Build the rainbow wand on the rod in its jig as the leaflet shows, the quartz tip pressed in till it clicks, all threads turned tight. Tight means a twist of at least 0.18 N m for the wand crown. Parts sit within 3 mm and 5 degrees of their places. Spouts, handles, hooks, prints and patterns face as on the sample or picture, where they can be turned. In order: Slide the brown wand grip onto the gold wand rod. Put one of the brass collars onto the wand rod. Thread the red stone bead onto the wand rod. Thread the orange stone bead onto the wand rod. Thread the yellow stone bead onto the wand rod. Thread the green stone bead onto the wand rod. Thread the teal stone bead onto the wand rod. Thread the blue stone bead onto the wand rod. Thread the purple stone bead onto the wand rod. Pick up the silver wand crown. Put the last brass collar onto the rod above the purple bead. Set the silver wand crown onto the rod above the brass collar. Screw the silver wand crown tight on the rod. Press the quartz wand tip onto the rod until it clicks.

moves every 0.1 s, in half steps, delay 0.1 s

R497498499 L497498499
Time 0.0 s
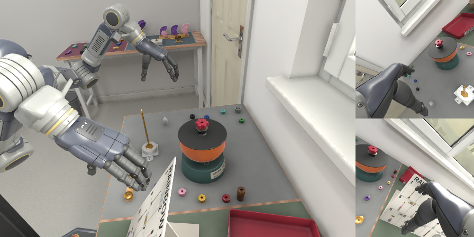C535 R464580325500600500599500483096t515488623i521606624m504606625r487607622l472604602e388580350 L479579430500600500401500517096t515512623i521394624m504394625r487393622l472396602e401580455

R497494499 L497492499
R499480498e500482500 L497478499e500482500
R498462496e500464500 L498462496e500464500
R496452497e503454501 L498452496e502454499
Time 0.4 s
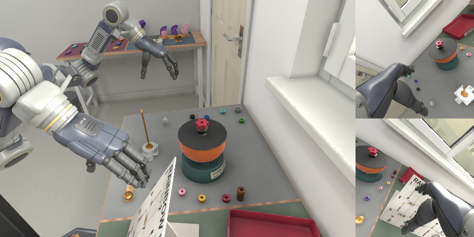C535 R465575325500600500599500483096t515488623i521606624m504606625r487607622l472604602e388576350 L479574430500600500401500517096t515512623i521394624m504394625r487393622l472396602e401576455

R496448497e503454501 L496448497e503454501
R497452499e503454501 L497450499e503456501
R497462499e498462501 L497460499e500462500
R497476499e495472498 L497474499e495472498
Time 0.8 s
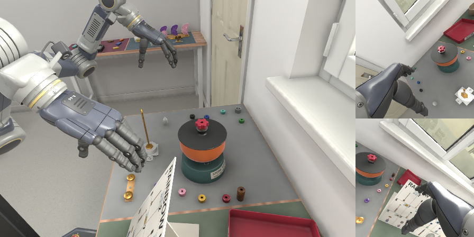C535 R464565325500600500599500483096t515488623i521606624m504606625r487607622l472604602e388566350 L479564430500600500401500517096t515512623i521394624m504394625r487393622l472396602e401566455

hold
hold
hold
hold
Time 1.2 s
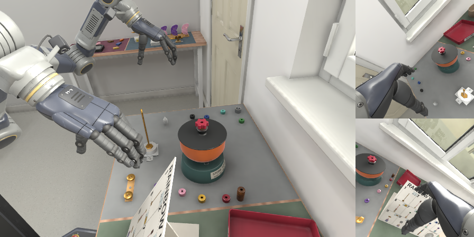C535 R464564325500600500599500483096t515488623i521606624m504606625r487607622l472604602e388565350 L479563430500600500401500517096t515512623i521394624m504394625r487393622l472396602e401564455

hold
hold
Li499500500m500513500r500505501
Li497500500m500539491r500528499l501515506
Li495500500m501557468r501560478l505546502
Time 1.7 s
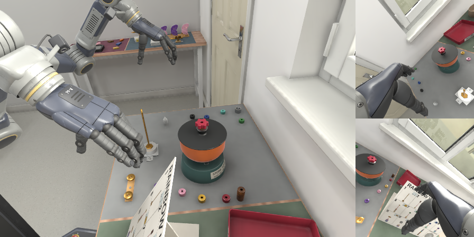C535 R464564325500600500599500483096t515488623i521606624m504606625r487607622l472604602e388565350 L479563430500600500401500517095t515512623i520394624m504409625r487401623l472398604e401564455

Li495500500m502548453r502560452l507564478
Lm502525459r504536447l506549454
Ll503521458
Lm501501492l500500478
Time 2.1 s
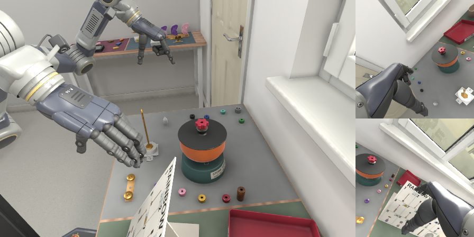C535 R464564325500600500599500483096t515488623i521606624m504606625r487607622l472604602e388565350 L479563430500600500401500517072t515512623i515395624m506457577r490460570l479463568e401564455

Lm500500498l500499493
Lr500500499l501500496
Ll501500497
hold
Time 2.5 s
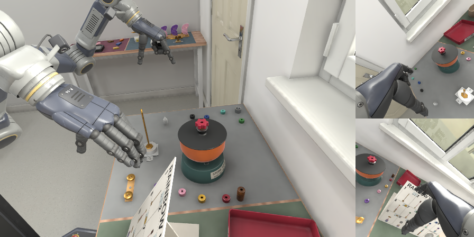C535 R464564325500600500599500483096t515488623i521606624m504606625r487607622l472604602e388565350 L479563430500600500401500517072t515512623i515395624m506457574r490460566l479461560e401564455

hold
Ri498500500m500487500r500495501
Ri496500500m500461491r500472499l501485506
Ri495500500m501443468r501440477l505454502
Rm502452453r502440452l507436478
Ri498500500m502475459r504464447l506451454
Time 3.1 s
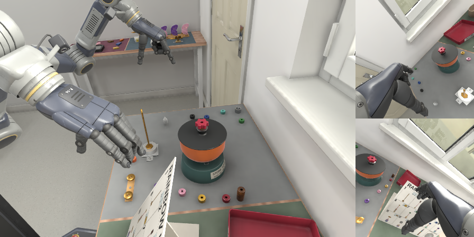C535 R464564325500600500599500483079t515488623i517605624m505557607r485561612l473574609e388565350 L479563430500600500401500517072t515512623i515395624m506457574r490460566l479461559e401564455

Rr502491466l504479458
Rm501499492l501499476
Rr500501497
Rm500500499r500500498
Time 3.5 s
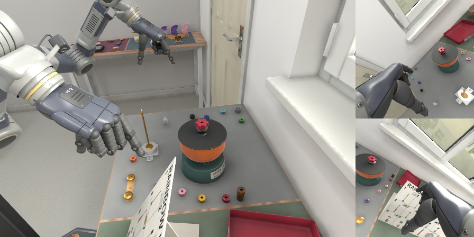C535 R464564325500600500599500483072t515488623i516605624m506543575r490540568l478539562e388565350 L479563430500600500401500517072t515512623i515395624m506457574r490460566l479461559e401564455

Rl501500498
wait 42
R498498496
R503494496503500496500
R509488495505500493500e512504494
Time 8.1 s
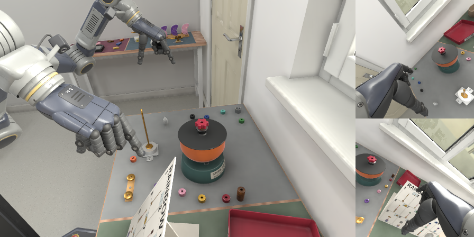C535 R465564325500600500599500483072t515488623i516605624m506543574r490540566l479539560e388564350 L479563430500600500401500517072t515512623i515395624m506457574r490460566l479461559e401564455

R514480493506500490500e522506491
R520474490510500488500e530504489
R526466489512500485500e537504485
R529458487512500480500e540506481
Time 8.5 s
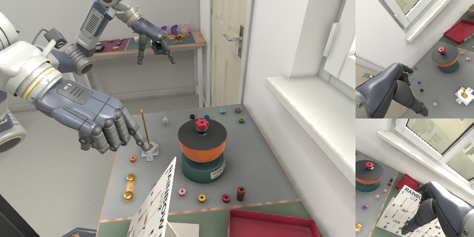C535 R469559324508600506598493483072t515488623i516605624m506543574r490540566l479539560e394565348 L479563430500600500401500517072t515512623i515395624m506457574r490460566l479461559e401564455

R530452484513500477500e549510472
R531446482514498475500e553512468
R530440480513496473500e556510464
R529434478511494469500e557508459
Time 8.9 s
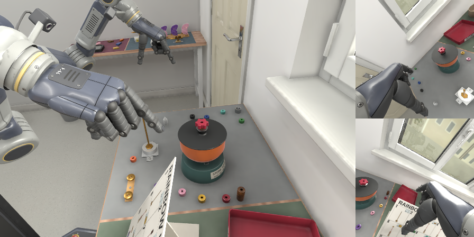C535 R477548321525596515596478483072t515488623i516605624m506543574r490540566l479539560e406567341 L479563430500600500401500517072t515512623i515395624m506457574r490460566l479461559e400564455

R525430478510490468500e561512448
R517430480507488467500e562514438
R511432483504486469500e561514432
R504436487499482469500e557514427
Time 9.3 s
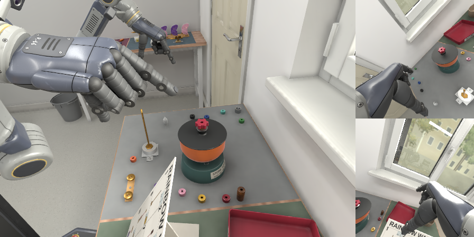C535 R483532317545586524589456488072t515488623i516605624m506543574r490540566l479539560e419570328 L479563430500600500401500517072t515512623i515395624m506457574r490460566l479461559e400564455

R495442491496480471500e554514418
R489454497492478475500e549514409
R484468499489476479500e542514404
R478478498491478482500e534514401
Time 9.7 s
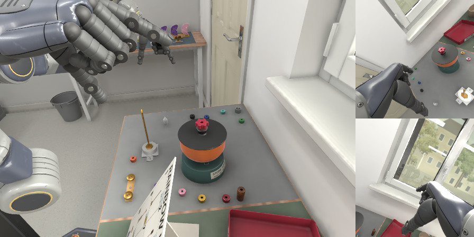C535 R483521316558577527579439504072t515488623i516605624m506543574r490540566l479539560e430573309 L479563430500600500401500517072t515512623i515395624m506457574r490460566l479461559e400564455

R477488494494482488500e526510398
R478494489496486493500e519508393
R479502486501490497500e511506391
R479512486504492503500e503506393
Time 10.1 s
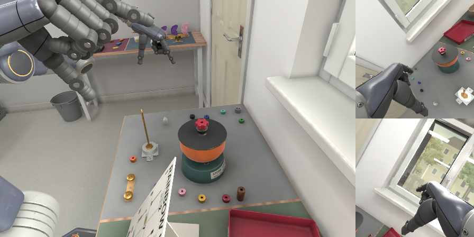C535 R479519315560574530573434516072t515488623i516605624m506543574r490540566l479539560e435575285 L479563430500600500401500517072t515512623i515395624m506457574r490460566l479461559e400564455

R479524486502492508500e493504395
R476534485502492512500e484504396
R474544484502494517500e475504400
R473554483502494521500e469504406
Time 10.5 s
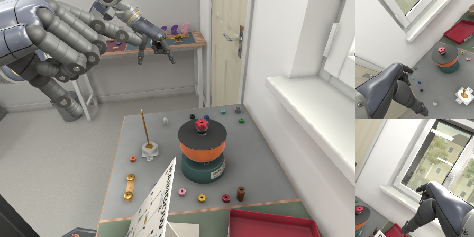C535 R475525312553577534577439519072t515488623i516605624m506543574r490540566l479539560e432575263 L479563430500600500401500517072t515512623i515395624m506457574r490460566l479461559e400564455

R472560481504496525500e461504412
R469562480506498529500e457502418
R467562481506498529500e452500426
R465562480505500531500e451500433
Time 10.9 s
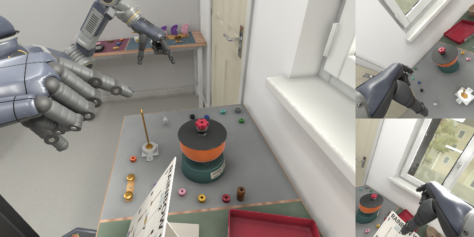C535 R468539309537585538587454519072t515488623i516605624m506543574r490540566l479539560e422576244 L479563430500600500401500517072t515512623i515395624m506457574r490460566l479461559e400564455

R462558479508502532500e452498442
R463554481507502530500e453500448
R466550482509504529500e454500454
R465544484508504528500e457498461
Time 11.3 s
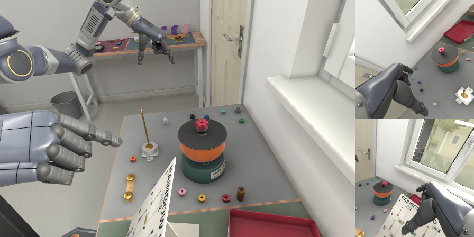C535 R460552305517589542595475516072t515488623i516605624m506543574r490540566l479539560e411576232 L479563430500600500401500517072t515512623i515395624m506457574r490460566l479461559e400564455

R466538486507504526500e460498467
R468532487508504523500e464498474
R474526489507504519500e468500478
R477522491506504515500e473500483
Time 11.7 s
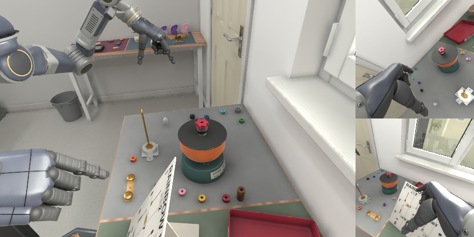C535 R452560303502588547599492511072t515488623i516605624m506543574r490540566l479539560e403576226 L479563430500600500401500517072t515512623i515395624m506457574r490460566l479461559e400564455

R483516493504504512500e480498488
R488508495502502508500
R492504497
hold
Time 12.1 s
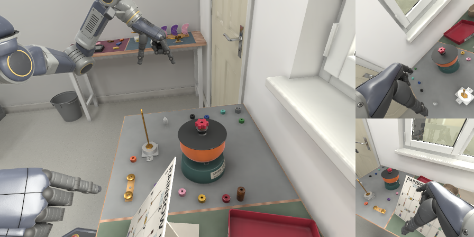C535 R449563302496587550600500509072t515488623i516605624m506543574r490540566l479539560e400576225 L479563430500600500401500517072t515512623i515395624m506457574r490460566l479461559e400564455

R497500499500500500500
hold
hold
hold
hold
R496498497
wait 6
B501505495
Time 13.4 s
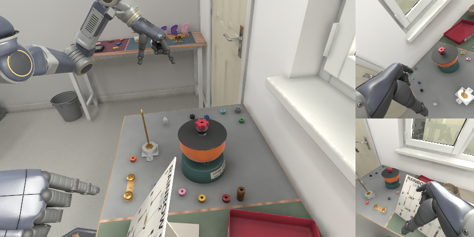C535 R449563301496587550600500509072t515488623i516605624m506543574r490540566l479539560e400576225 L479563430500600500401500517072t515512623i515395624m506457574r490460566l479461559e400564455

B503517484
B506531470
B509542459
L504506512 B511550451
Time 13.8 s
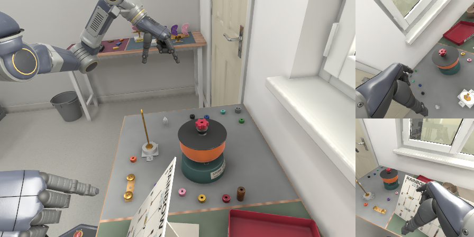C535 R449563303499586550600500503072t515488623i516605624m506543574r490540566l479539560e395576233 L487562430500600500403500523072t515512623i515395624m506457574r490460566l479461559e414564462

B511554447
B512555446
B511552449
B510545455
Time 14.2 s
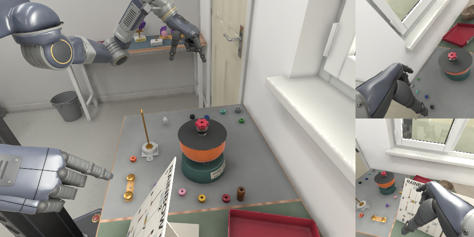C535 R453563313507587549599500487072t515488623i516605624m506543574r490540566l479539560e388576251 L511563432500600500408500539072t515512623i515395624m506457574r490460566l479461559e444564474

B507535465
B505523477
B502510490
hold
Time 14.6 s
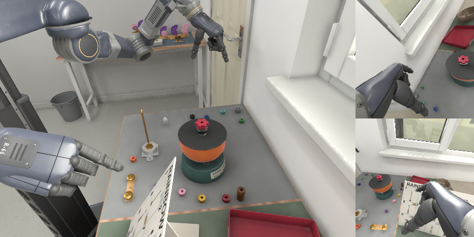C535 R456563317511587548597500477072t515488623i516605624m506543574r490540566l479539560e385577259 L525563430499600500412500547072t515512623i515395624m506457574r490460566l479461559e459564477

hold
hold
hold
hold
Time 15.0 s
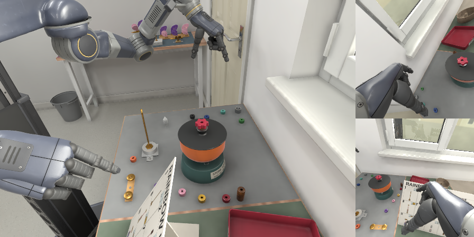C535 R455563316512587549597500477072t515488623i516605624m506543574r490540566l479539560e385576259 L524563429500600500412500547072t515512623i515395624m506457574r490460566l479461559e458564477

hold
hold
hold
hold
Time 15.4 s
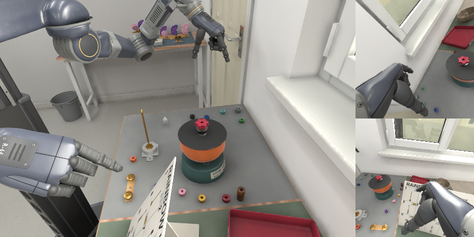C535 R456563316511587549597500477072t515488623i516605624m506543574r490540566l479539560e385576259 L525563429500600500412500547072t515512623i515395624m506457574r490460566l479461559e458564477

hold
hold
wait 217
L501508472498504501500t500495502i500511502
L503520442497510504500t500488502i500517502
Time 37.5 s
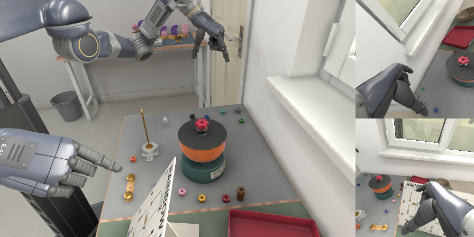C535 R456563316512587549597500477072t515488623i516605624m506543574r490540566l479539560e385576259 L525563429500600500412500547072t515512623i515395624m506457574r490460566l479461559e459565476

L508528419496514505500t500489501i500516501
L508532408494514505500t500488500i500511500
L508532403494516505500t500491500i500511500e541510465
L508532403494516505500t500489500i500510500e540508464
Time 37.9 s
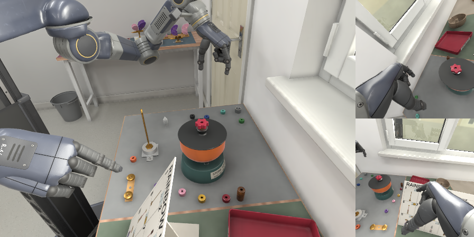C535 R456564316511587549597500477072t515488623i516605624m506543574r490540566l479539560e385576259 L527570410495600496417498556048t515498625i515414625m506457574r490460566l479461559e467567469

L508532403494516505500t500488500i500505500e540510456
L508534403492516506500t500490500i500503500e540512452
L509534405492516506500t500496500i500508499m500500499r500500499e538510451
L509534405494516505500t499500500i500502500m500500499
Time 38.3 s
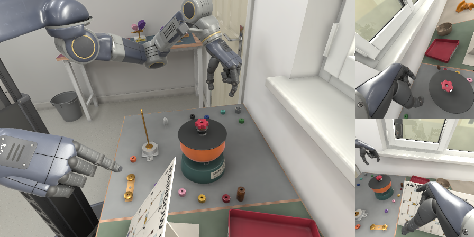C535 R456564316512587549597500477072t515488623i516605624m506543574r490540566l479539560e385576259 L529577389489599493425497566032t515486625i515421626m506457574r490460566l479461559e476569459

L508532403494516505500t500497499i500505499
L508532403494516505500t500498499i500497500m500500501
L509534405494516505500t500498500m500500501
L508540408494516505500e528506440
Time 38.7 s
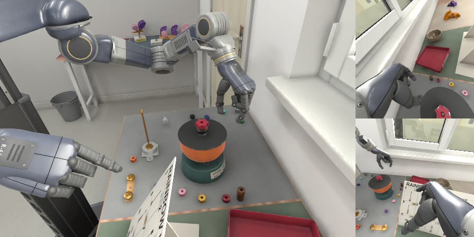C535 R456563316512587549597500477072t515488623i516605624m506543574r490540566l479539560e385576259 L531585367483598490434496575028t515483624i515425625m506457574r490460566l479461559e484571446

L508552415491516505500e519512445
L508566428491518505500e509520448
L504582451492518506500e497530456
L503594471492518506500e490536467
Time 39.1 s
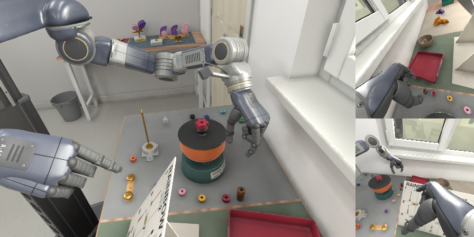C535 R456563316512587549597500477072t515488623i516605624m506543574r490540566l479539560e385576259 L533598350477596488446497584029t515484625i515423625m506457575r490460566l479461559e486575435

L501598488492516506500e485538476
L500596500494514505500e484534479
L499578503495512503500e488524481
L500554500496508502500
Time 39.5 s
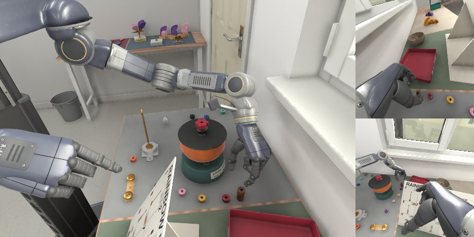C535 R456563316512587549597500477072t515488623i516605624m506543574r490540566l479539560e385576259 L533619347470594487456499590029t515484625i515423625m506457575r490460566l479461559e483582430

L498528501498504501500
hold
hold
L498498501
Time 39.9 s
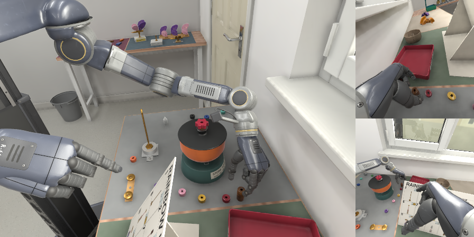C535 R456563316512587549597500477072t515488623i516605624m506543574r490540566l479539560e385576259 L533625347469594486459500591029t515484625i515423625m506457575r490460566l479461559e482583429

hold
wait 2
L496496502
hold
hold
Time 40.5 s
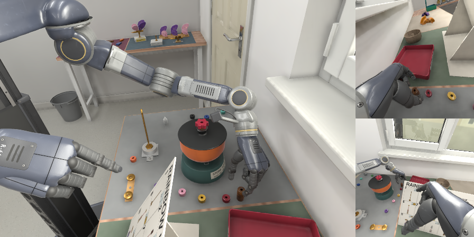C535 R456563316512587549597500477072t515488623i516605624m506543574r490540566l479539560e385576259 L533625347469594486459500591029t515484625i515423625m506457575r490460566l479461559e482583430

hold
L504518503t500495500i500504500
L509538504
L510544506498500501500t500495500i500504500
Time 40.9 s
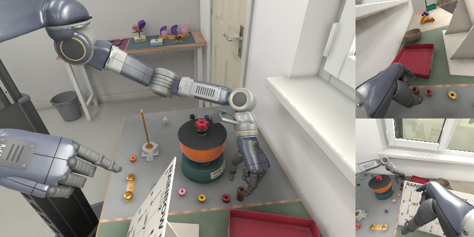C535 R456563316512587549597500477072t515488623i516605624m506543574r490540566l479539560e385576259 L534629348469594486459500591024t515480625i515426625m506457575r490460566l479461559e482584428

L510540506t500500499i500501500
L507532505t500493499i500506500m500500499
L504524503t500498500i500502500m500500499
L501512502t500494499i500505499
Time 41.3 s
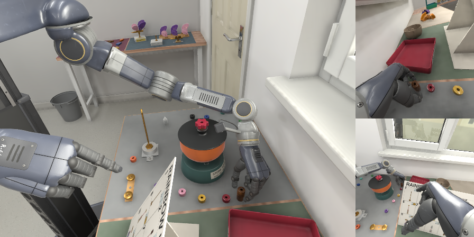C535 R456563316512587549597500477072t515488623i516605624m506543574r490540566l479539560e385576259 L536636348469594485459500591017t515476624i515430625m506457574r490460566l479461559e481585426

Lt501487497i501513497m500500497r500500497l500500498
L498498501t500502500i500499500m500500501r500500501l500501500
Lr500500501l500500501
Lt499509502i499493502
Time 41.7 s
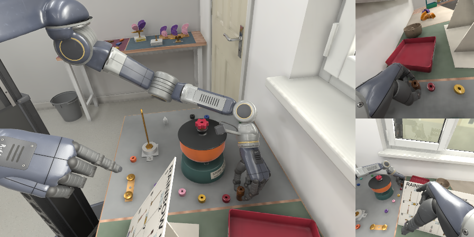C535 R456563316512587549597500477072t515488623i516605624m506543574r490540566l479539560e385576259 L536637348469594486459500591015t515474623i516432625m506457574r490460566l479461559e481585426

Lt500499501i499501501
Lt500495500
Lt500493500i500506500
Lt500494500i500506500
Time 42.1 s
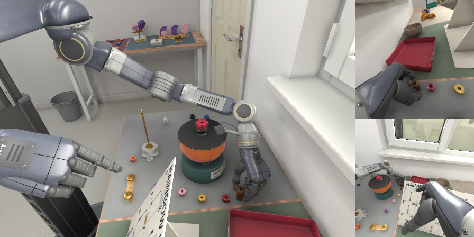C535 R456563316512587549597500477072t515488623i516605624m506543574r490540566l479539560e385576259 L536637349469594486459500591013t515472624i515432626m506457574r490460566l479461560e481585426

Li500506500
Lt500496500i501507500
Lt500499499i500503499
Lt500493498i501508498m500500499r500500499l500500499
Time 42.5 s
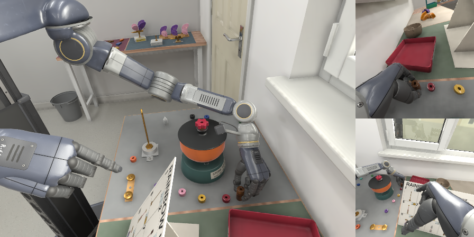C535 R456563316512587549597500477072t515488623i516605624m506543574r490540566l479539560e385576259 L536637348469594486459500591008t515470625i515437626m506457574r490460566l479461560e481585426

Lt501487496i502513496m500500497r500500497l501500497
Lt502483495i503516495
Lm500500497r500500497
Lt502483495m500500497r500500497l501500497
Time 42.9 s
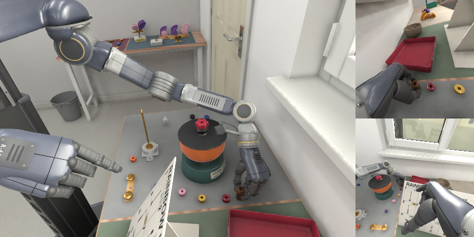C535 R456563316512587549597500477072t515488623i516605624m506543574r490540566l479539560e385576259 L536637349469594486459500591007t515469624i516438626m506457572r490460563l479461557e481585426

Lm500500497
Li502516494m500500497r500500497
Lt503484495m500500497r500500497l500500498
R502498499t500504501i499496501 L498494501
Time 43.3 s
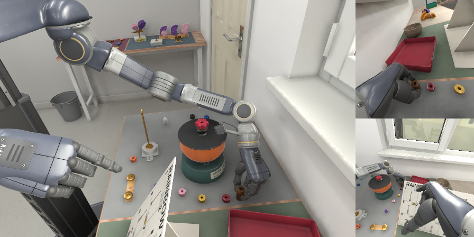C535 R456563316512587549597500477072t515488623i516605624m506543574r490540566l479539560e385576259 L536637349469594486459500591007t515469624i516438626m506456568r491460560l480461554e481585426

R523498488496504502500t500512501i499489501 L498470501i502515495m500500497r499499497l500500498
R548498475495510503500t500511501i500489501 L496442502
R569498464492514502500t500513500i500487500 L491416505m500500497l500499498e512478523
R581498456490516503500t500512500i500487500 L485400506e515472528
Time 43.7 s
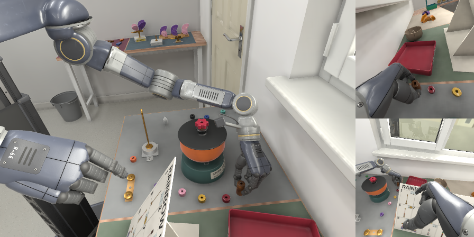C535 R466563311513589545596501471053t515500624i515593625m506543574r490540566l479539560e391572258 L536626349469594485459500591007t515469624i516438626m507456565r490459557l479460552e483583429

R586496453490516503500t500513500i500487500 L481394507m500499498r500499499e515470524
R588496452490516503500t500503500i500498500 L480394506e516468519
R585496451488518502500t500510500i500492500m500500499r500500499l500500499 L482392505r500499499l500499499e519462515
R582498453488518502500t500502500i500496500m500500501r500500501l500501500 L482392505e521460509
